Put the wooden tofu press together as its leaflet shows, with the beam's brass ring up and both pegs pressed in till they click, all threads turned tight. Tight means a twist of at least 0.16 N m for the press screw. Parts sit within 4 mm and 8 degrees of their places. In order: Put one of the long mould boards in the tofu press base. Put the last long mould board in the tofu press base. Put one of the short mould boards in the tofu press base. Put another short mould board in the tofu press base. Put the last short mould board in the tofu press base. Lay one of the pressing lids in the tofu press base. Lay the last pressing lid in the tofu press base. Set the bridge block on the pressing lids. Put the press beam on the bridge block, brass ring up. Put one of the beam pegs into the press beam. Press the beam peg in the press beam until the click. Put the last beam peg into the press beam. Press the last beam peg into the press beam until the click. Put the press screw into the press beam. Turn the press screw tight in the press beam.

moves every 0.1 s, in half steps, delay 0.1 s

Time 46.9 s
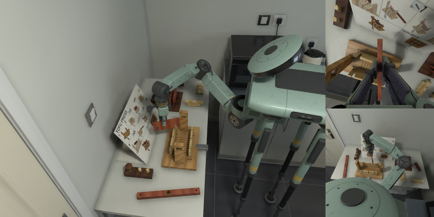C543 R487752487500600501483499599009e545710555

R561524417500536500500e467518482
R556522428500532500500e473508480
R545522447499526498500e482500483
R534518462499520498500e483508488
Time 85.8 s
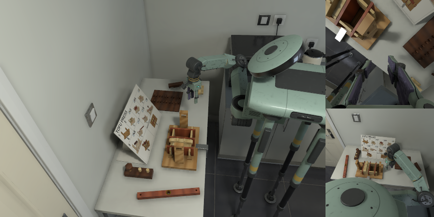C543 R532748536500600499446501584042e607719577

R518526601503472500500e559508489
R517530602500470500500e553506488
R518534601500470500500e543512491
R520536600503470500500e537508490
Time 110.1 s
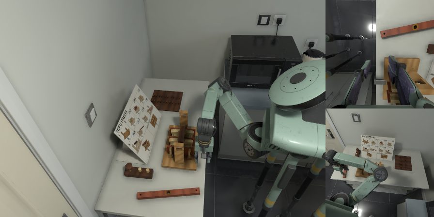C543 R534755428500600501401500515045e564710511

hold
hold
R499502498500496500503
R486508491503480500500
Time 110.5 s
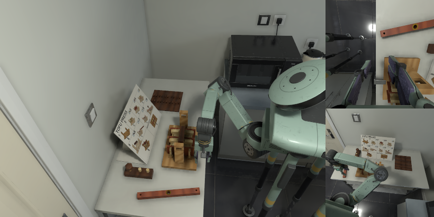C543 R534756428500600501401500513045e564710511

R473514480507462500500
R460520470508444501500
R451524464508432501500
R448526461510426503500
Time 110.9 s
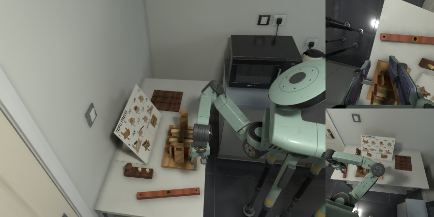C543 R528759423499600505402500481048e555713506

R450526460509424506500
R451526461509424508500
R453530460509426508500
R454536462507426510500
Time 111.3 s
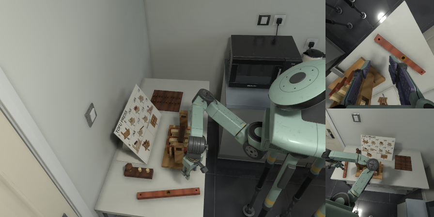C543 R517765414491599510427500431048e541719497

R455540463506426511500
R463542470503428510500
R469546476503432510500
R477542482502444509500
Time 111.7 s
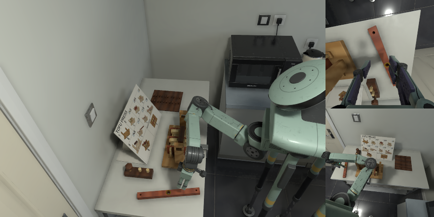C543 R507775406479598505480500402048e533729492

R486534488500456507500
R494524495499470506500
R497516500498484504500
R500508500500492503500
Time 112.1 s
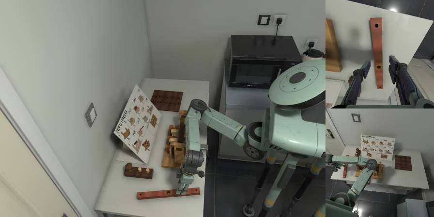C543 R505781405475597500503500400048e533734493

hold
R500500500500498500500
hold
hold
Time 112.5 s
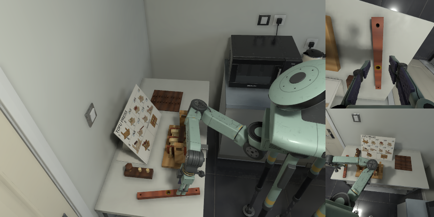C543 R505781405474597499506500400048e533735494

hold
R494516505
R486534508
R488546507
R492550503500502500500
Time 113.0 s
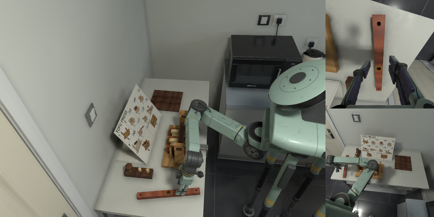C543 R504785406474597499506500400048e534737495

R497548502
R498544501
R500526500
R502510499
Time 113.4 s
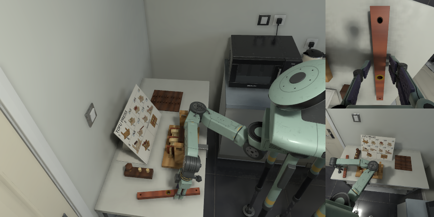C543 R503795406474597499505500400048e533741496

hold
R500500500500500500471
hold
hold
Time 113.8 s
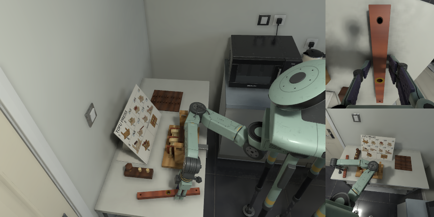C543 R503797406474597499505500400048e533742496

hold
hold
hold
hold
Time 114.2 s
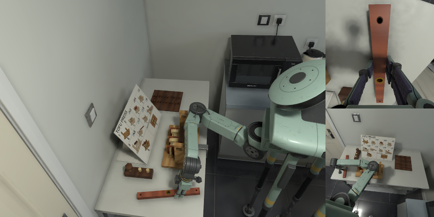C543 R503797406474597499505500400030e533742496

hold
hold
hold
R500468503
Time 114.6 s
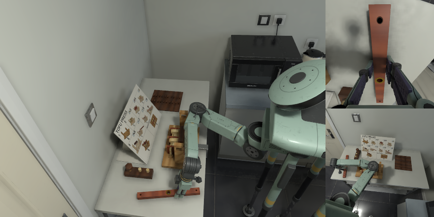C543 R503797406474597499505500400029e533742496

R498434504
R497410510e509466506
R496398518498506501500
R493396530498530501500
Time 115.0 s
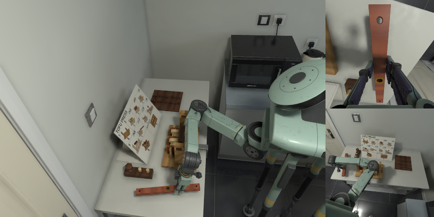C543 R502785407474597499505500400029e535737496

R490398540498556501500
R490406550498570501500
R488414561500576500500
R489420573498576501500
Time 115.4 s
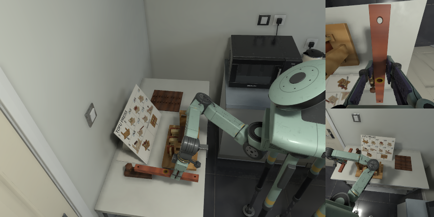C543 R501763416475597506470498405029e539724497

R493426580500578503500
R500438590500578503500
R503450595498576501500
R513462600498576501500
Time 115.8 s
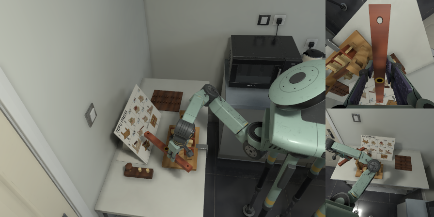C543 R499747432481597518422497437029e548712500

R521474599497574500500
R530486600497576500500
R537496600497576500500
R542502596496576501500
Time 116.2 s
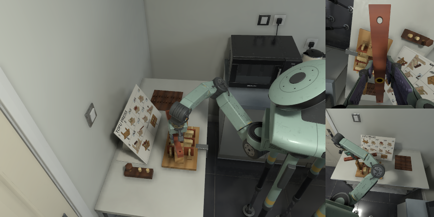C543 R503741454493597522401496490029e562708508

R547504593496576501500
R551506589496574501500
R554508589494574502500
R557504587495572504500
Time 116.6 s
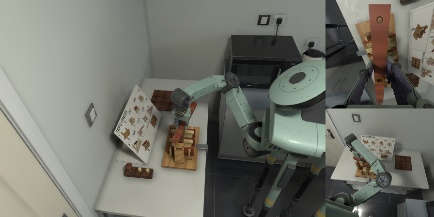C543 R513742475505598518412496547029e579707516

R559498586495572504500
R561492585495574504500
R563488588495574504500e586512511
R560486590498572504500e574524512
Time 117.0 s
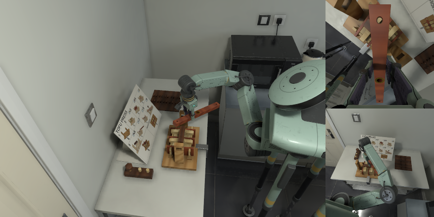C543 R526742494509599509451497587029e600708521

R554486592498574504500e568520507
R548488594498572501500e554514502
R540492600498574501500e543508498
R528502604499574498500e526502495
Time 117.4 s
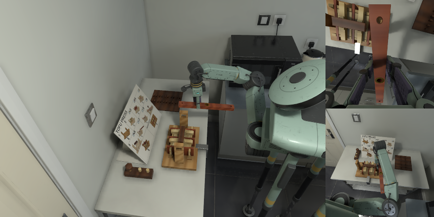C543 R538739515508600501505499600029e615713523

R515508604499572496500e506500498
R503516605499574496500e490502503
R493524600499572496500
R485530601496574495500e464498505
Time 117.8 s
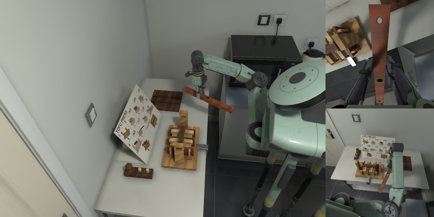C543 R542741537509599493558501582029e618714523

R479532596495572496500e454498505
R475536594495574496500
R471540592495574496500
R465540584493568498500
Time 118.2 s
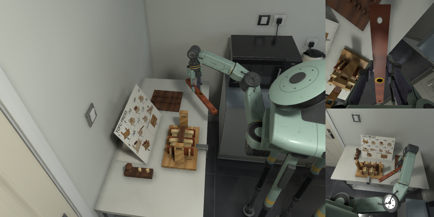C543 R538748559506598484593501537029e608715524

R463540575492564499500
R463538555494550499500
R464534535496534501500
R472522509497516500500
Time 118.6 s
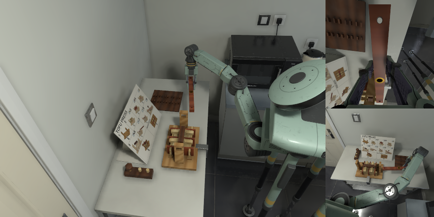C543 R531757575498597476600500490029e592722526

R481510492498504501500
R490502487
hold
R496500495
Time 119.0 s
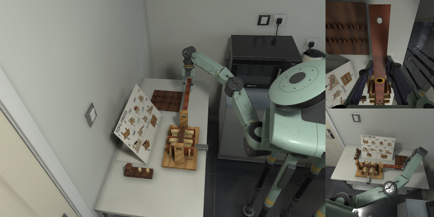C543 R527760575496597475599500483029e589724526

hold
hold
hold
R498498494
